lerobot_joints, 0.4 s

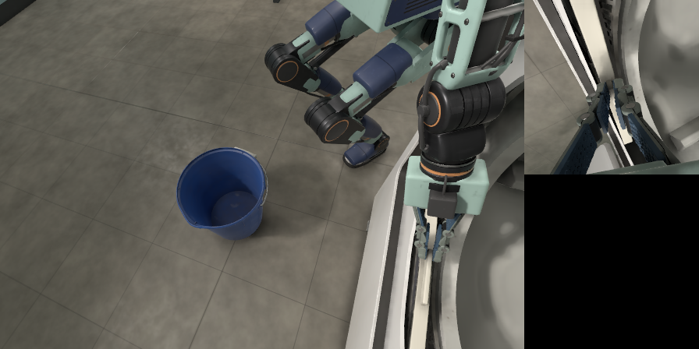R joints -60 55 10 107 -10 -7 32, 212 548 442, 4 45 -89, -67 67 31, 9. Torso joints 59. Camera 491 550 950, -12 -49 -86, -91 41 -11
{"j1.pos": -60.0, "j2.pos": 55.2, "j3.pos": 9.8, "j4.pos": 107.1, "j5.pos": -9.7, "j6.pos": -7.2, "j7.pos": 31.8, "grip.pos": 6, "t1.pos": 58.7}

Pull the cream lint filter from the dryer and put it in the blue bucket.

{"j1.pos": -50.6, "j2.pos": 43.4, "j3.pos": 16.6, "j4.pos": 113.3, "j5.pos": -11.8, "j6.pos": -0.4, "j7.pos": 30.5, "grip.pos": 0, "t1.pos": 58.8}
